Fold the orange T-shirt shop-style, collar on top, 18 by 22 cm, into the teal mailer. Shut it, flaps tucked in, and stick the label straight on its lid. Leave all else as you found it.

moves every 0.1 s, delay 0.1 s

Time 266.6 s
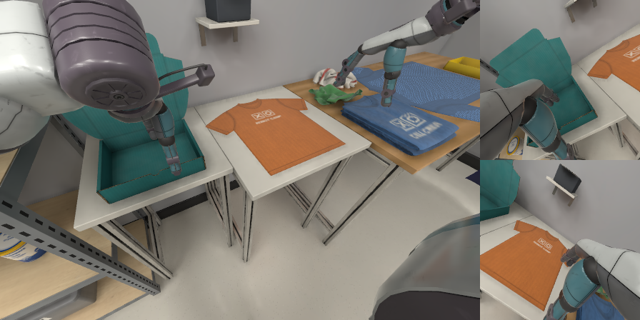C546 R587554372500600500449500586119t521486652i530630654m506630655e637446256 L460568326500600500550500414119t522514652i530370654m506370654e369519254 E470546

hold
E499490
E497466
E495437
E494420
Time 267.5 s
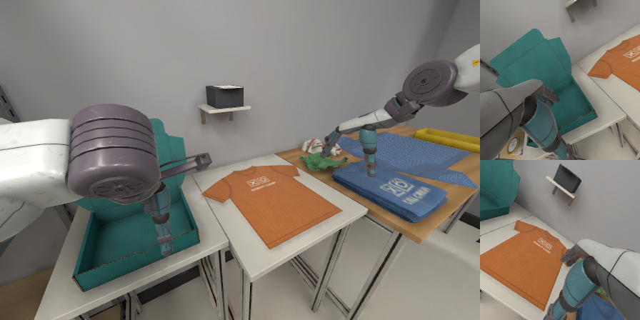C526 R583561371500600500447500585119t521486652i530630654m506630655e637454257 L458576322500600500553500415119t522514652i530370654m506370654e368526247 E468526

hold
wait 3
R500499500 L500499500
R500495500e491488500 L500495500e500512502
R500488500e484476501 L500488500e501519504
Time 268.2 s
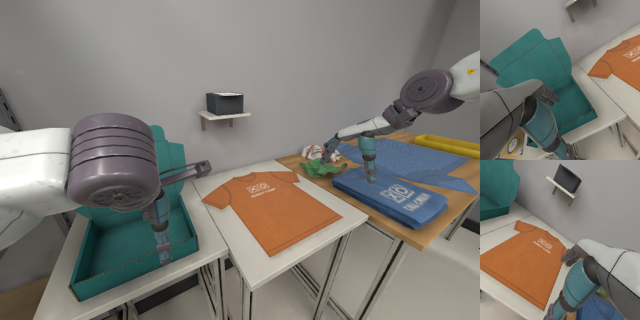C525 R583562371500600500447500585119t521486652i530630654m506630655e637454257 L458576322500600500553500415119t522514652i530370654m506370654e368527247 E468525

R500481500e482468501 L500482500e503518504
R499476499e484467500 L500477499e505512504
R500473499e489469498 L500473499e506507504
R501476500500500501500e495475499 L500476500e505501502
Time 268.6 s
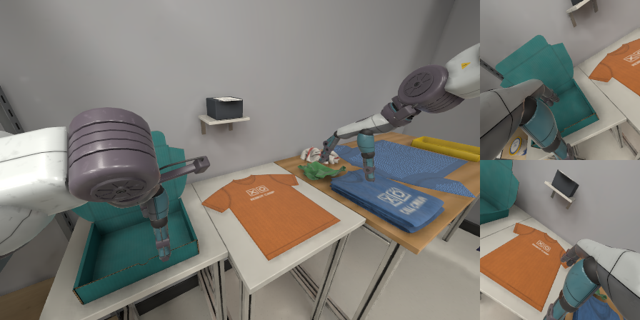C525 R583560372501600500447500585119t521486652i530630654m506630655e629449258 L457574323500600500553500415119t522514652i530370654m506370654e369539250 E468525

R501478500e499479499 L500479500500500501500e505497502
R500482500e501481500 L501482500e505496501
R500480500e501480500 L501480500e505495501
R500479500e501479500 L500479500e505494500
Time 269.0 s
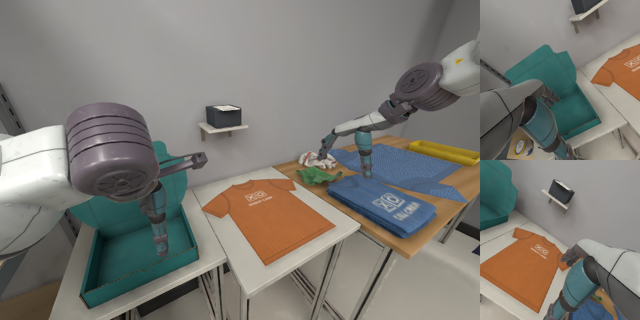C525 R581559373500600500447500585119t521486652i530630654m506630655e627448259 L456574325500600500553500415119t522514652i530370654m506370654e369547252 E468525

R500477500e500478499 L499477500e505494500
R500477500e500478499 L500478500e505494500
R500478500e500478499 L500478500e506494501
R500479500e500478500 L500479500e506494500
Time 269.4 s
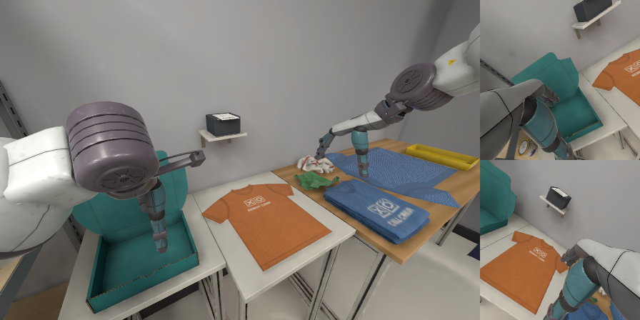C525 R580559375500600500447500585119t521486652i530630654m506630655e626448261 L454573327500600500553500415119t522514652i530370654m506370654e370554254 E468525

R500478501e499477500 L500479500e507496501
R500479501e499477501 L500480500e509499501
R499483500e500478503 L500484501e509501499
R499491500e500482506 L500491500e506499497
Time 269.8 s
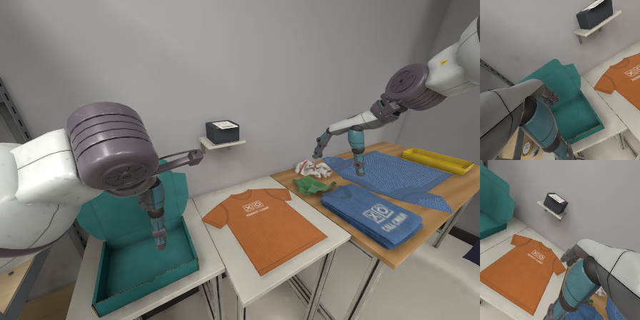C525 R579560378500600500447500585119t521486652i530630654m506630655e624449263 L453574329500600500553500415119t522514652i530370654m506370654e372562257 E468525

R500498500500500499500e499490505 L500498500
Re499498502
hold
L500498500500500500500
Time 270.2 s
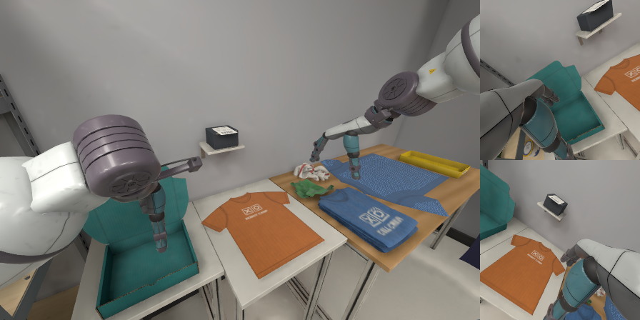C525 R578564379501600500447500585119t521486652i530630654m506630655e623449266 L452578330500600500553500415119t522514652i530370654m506370654e373567257 E468525

R500498500
hold
B496495500
B490487500
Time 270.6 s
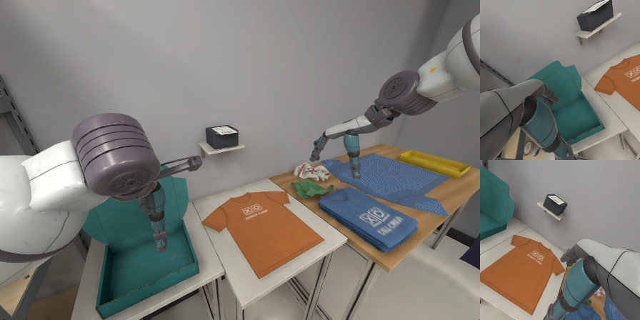C525 R578563379501600500447500585119t521486652i530630654m506630655e623449266 L452577330500600500553500415119t522514652i530370654m506370654e373567257 E468525

B484479500
B479473500
B476469500
B475467500
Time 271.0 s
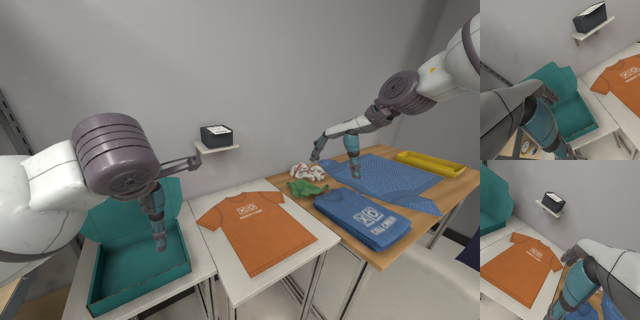C525 R578563379501600500447500585119t521486652i530630654m506630655e624449266 L452577330500600500553500415119t522514652i530370654m506370654e373567257 E468525

B477469500
B480474500
B485481500
B491489500
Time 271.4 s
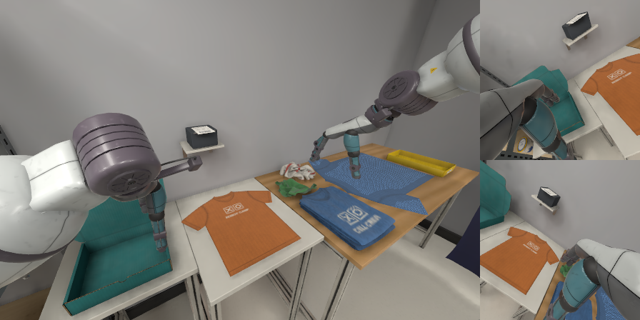C525 R578563379500600500447500585119t521486652i530630654m506630655e622449266 L452577330499600500553500415119t522514652i530370654m506370654e372567257 E468525

B497496500
B500497500
L497501501 B501494500
B500490500
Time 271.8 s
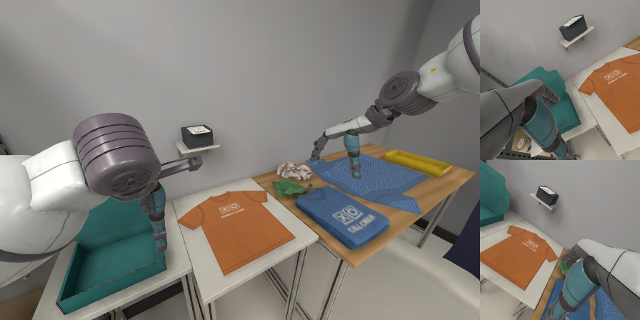C525 R578563379500600500447500585119t521486652i530630654m506630655e623449266 L452577330499600500553500415119t522514652i530370654m506370654e373567258 E468525

B499486500
B498482500
B497478500
B497475500
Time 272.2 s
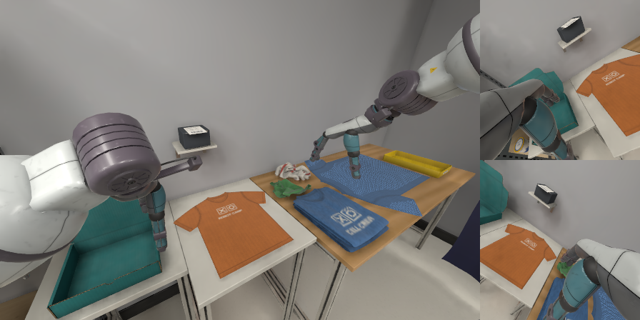C525 R578563379501600500447500585119t521486652i530630654m506630655e623449266 L452577330500600500553500415119t522514652i530370654m506370654e373567257 E468525

B498472500
B498470500
B497467500
B497465500
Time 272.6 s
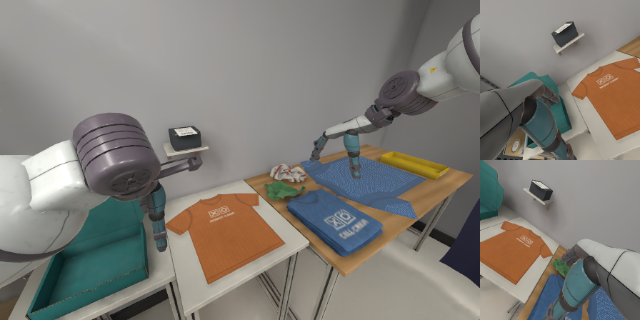C525 R578563379501600500447500585119t521486652i530630654m506630655e623449266 L452577330500600500553500415119t522514652i530370654m506370654e373567257 E468525

B497463500
B497462500
B497461500
B497460500
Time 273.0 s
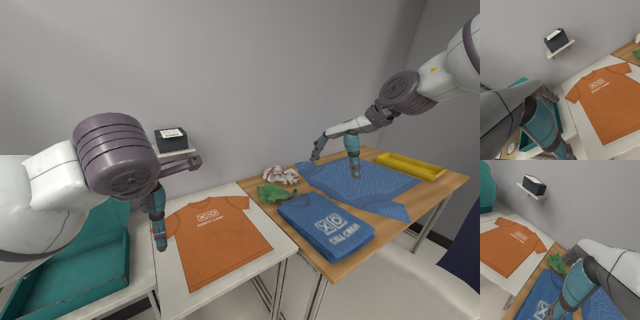C525 R578563379501600500447500585119t521486652i530630654m506630655e623449266 L452577330500600500553500415119t522514652i530370654m506370654e373567257 E468525

B497459499
B496459500
B496459500
B497460500
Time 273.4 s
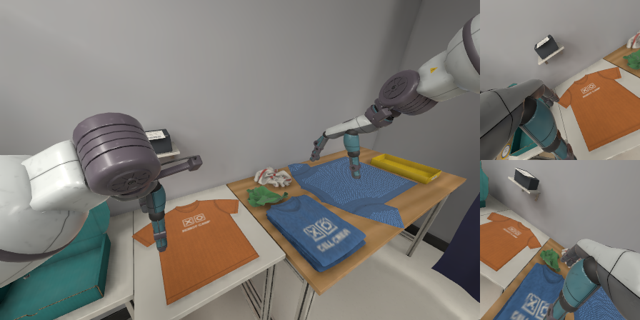C525 R578563379501600500447500585119t521486652i530630654m506630655e623449266 L452577330500600500553500415119t522514652i530370654m506370654e373567257 E468525

B497461499
B497462500
B497464500
B497466500
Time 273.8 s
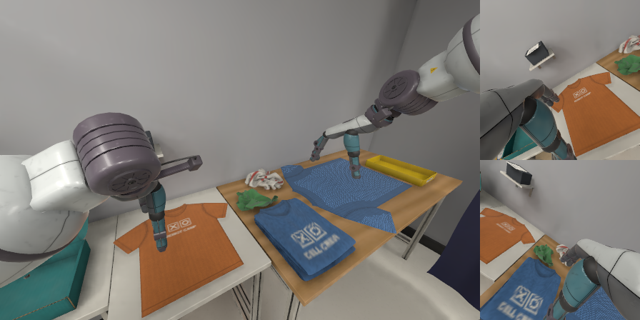C525 R578563379501600500447500585119t521486652i530630654m506630655e623449266 L452577330500600500553500415119t522514652i530370654m506370654e373567257 E468525

B497468500
B498471500
B498474500
B498477500
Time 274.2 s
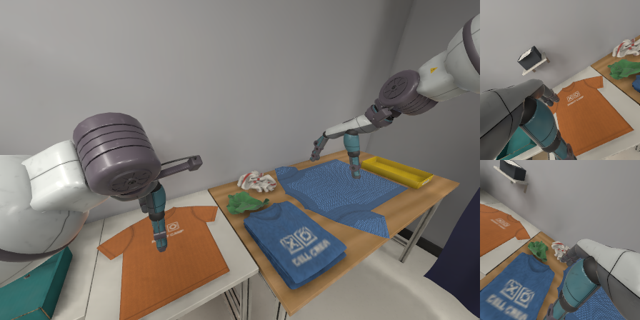C525 R578563379500600500447500585119t521486652i530630654m506630655e623449266 L452577330500600500553500415119t522514652i530370654m506370654e372567257 E468525

B498479500
B499483500
B499487500
B499491500
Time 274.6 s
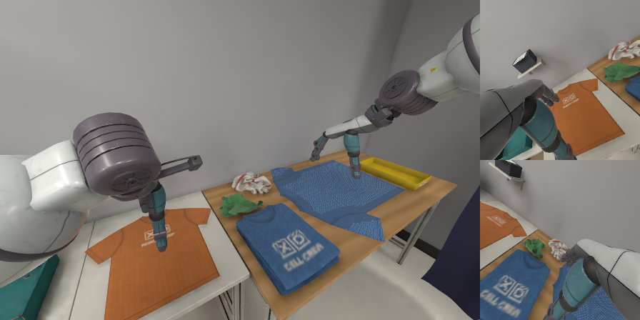C525 R578563379500600500447500585119t521486652i530630654m506630655e623449266 L452577330500600500553500415119t522514652i530370654m506370654e372567257 E468525

B499494500
hold
hold
hold
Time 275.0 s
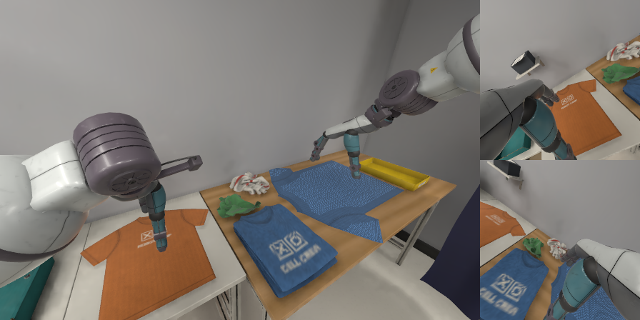C525 R578563379500600500447500585119t521486652i530630654m506630655e623449266 L452577330500600500553500415119t522514652i530370654m506370654e373567257 E468525

hold
hold
hold
E504503
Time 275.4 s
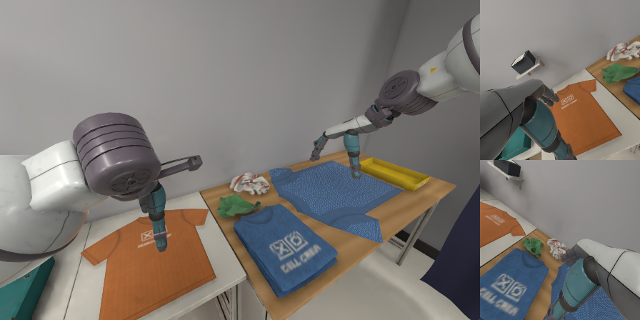C525 R578563379501600500447500585119t521486652i530630654m506630655e623449266 L452577330500600500553500415119t522514652i530370654m506370654e373567257 E468525

E524517
E555540
E587563
E605576
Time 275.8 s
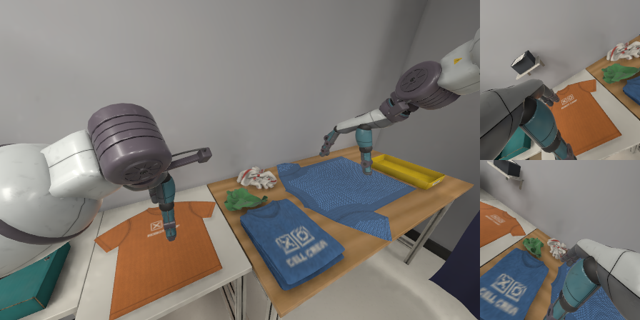C529 R589562373501600500454500589119t521486652i530630654m506630655e626448257 L460576334500600500546500411119t522514652i530370654m506370654e375566267 E472528

E602573
E578556
hold
hold
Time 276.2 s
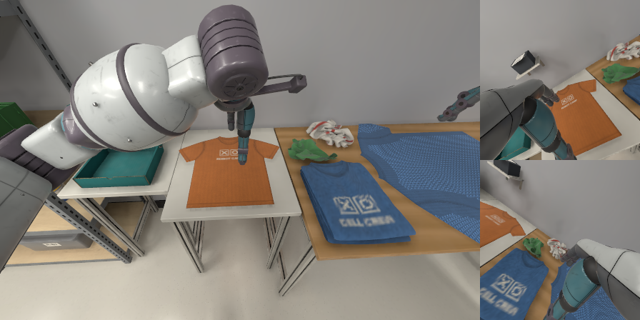C546 R641555329501600500493500600119t521486652i530630654m506630655e627441208 L507569345500600500507500400119t522514652i530370654m506370654e402559318 E496545

hold
hold
hold
hold
hold
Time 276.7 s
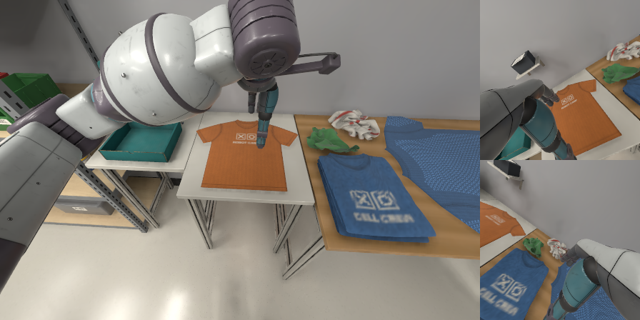C548 R647554319501600500500500600119t521486652i530630654m506630655e626440200 L515568345500600500499500400119t522514652i530370654m506370654e409558325 E500548

L496502501e493496498
L491505503t500495501i500503501m500502500e484492496
L483509505500501500500t500499500i500501500m500501500e471483491
L477514506t500497501i500504501m500505500e462477487
L470516508500501499500t500496500i500505500m500505500e454473481
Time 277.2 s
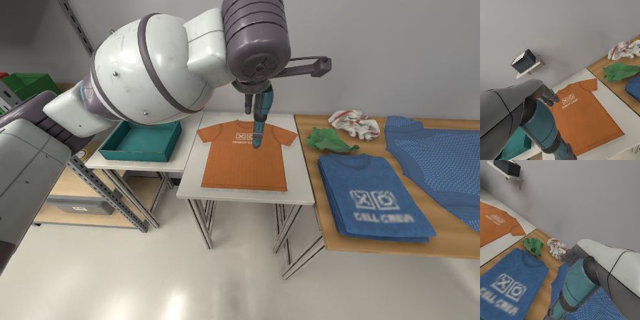C548 R647554319500600500500500600119t521486652i530630654m506630655e625440200 L511571346499600500499500400118t522510653i530372654m506371654e403555324 E500548

L466521508500501499500t500493501i500506500m500505500e454485477
L464522509500501499500i500505500m500505500e457500474
L464525509500502499500t499495500i500504500m500505500e460511472
L466526509i500504500m500505500e464513472
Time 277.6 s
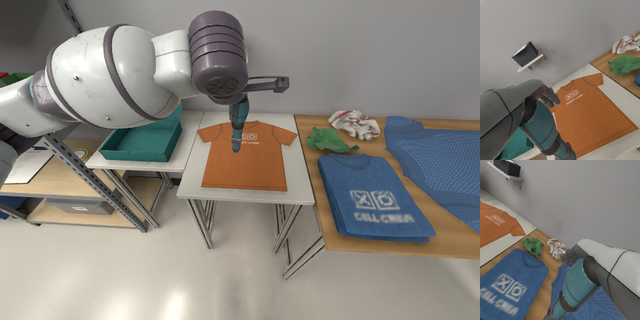C548 R647554319500600500500500600119t521486652i530630654m506630655e626441200 L499579349499600500497500400106t522505653i530379654m506377654e385549315 E500548

L468528508500501500500t500497500m500501500
L472526506t500488501i500509501m500505500
L477527503t500498500i500503500m500503500
L483526502t500497500i500504500m500505500
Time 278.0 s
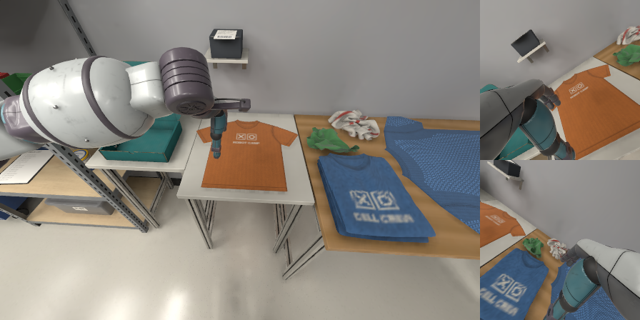C548 R647554320500600500500500600119t521486652i530630654m506630655e626441200 L486590353500600500496500400095t521499654i530385655m506381654e372554304 E500548

L487529501t500499499i500502499m500505500
L488532501i500504500m500505500e488511486
L488535500t500497500i500504500m500505500e489511486
L488536500t500496500i500504500m500505500e490513486
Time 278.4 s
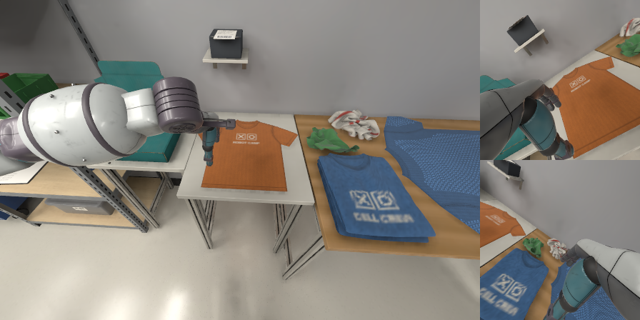C548 R647554319500600500500500600119t521486652i530630654m506630655e626441200 L479602353500600500495500400085t521494653i530390654m506388654e366559298 E500548

L490537500i500502500m500501500e491516486
L491536501t501488500i500508500m500503500e493515487
L492534500t500499500i500503500m500503500e494513489
L493530500t500498500i500504500m500505500e496511491
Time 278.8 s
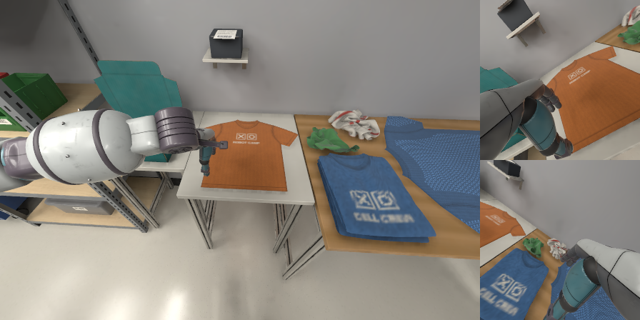C548 R647554319501600500500500600119t521486652i530630654m506630655e626440200 L475617353500600500496500400075t522489653i530395655m506392654e363565292 E500548

L494526500t499498500i500503500m500505500
L496517501t500496500i500504500m500505500
L497512499t500496500m500505500
L499505500t500497500i500503500m500501500
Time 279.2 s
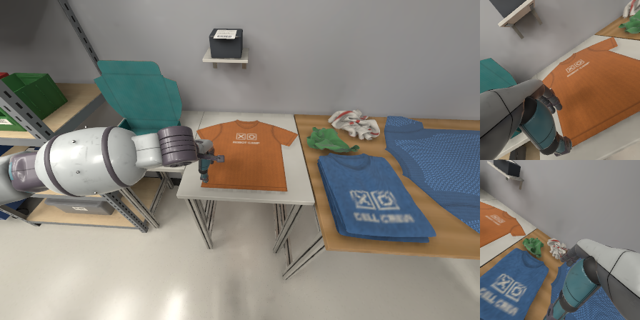C548 R647554319501600500500500600119t521486652i530630654m506630655e626440200 L473627353500600500496500400065t521485653i530400655m506398654e361569289 E500548

Lt500490499i500507499m500503499
Lt500499500i501500500m500502500
Li500498500
hold
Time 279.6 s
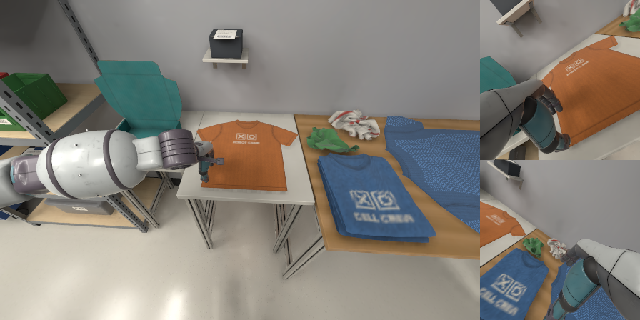C548 R647554319501600500500500600119t521486652i530630654m506630655e626440200 L473628353500600500496500400054t521478653i530405654m506401654e361570289 E500548

hold
R500501501501500500500
R501502502502500501500
R501502502503501502500
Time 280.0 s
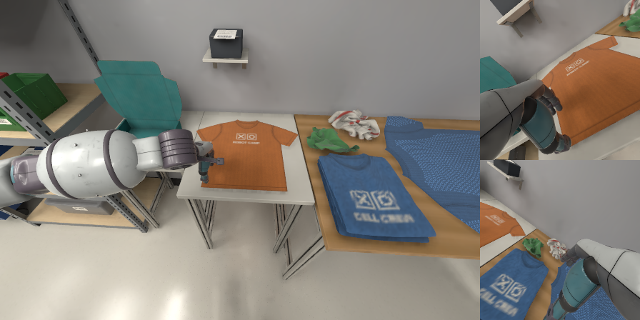C548 R647554320501600501500499600119t521486652i530630654m506630655e626441200 L473628353500600500496500400059t521482653i530402654m506402654e361570289 E500548

R501503503504501502500 L500500500
R501504504505501503500
R501505506506501503500e514513493
R502506507507501503500e515514492
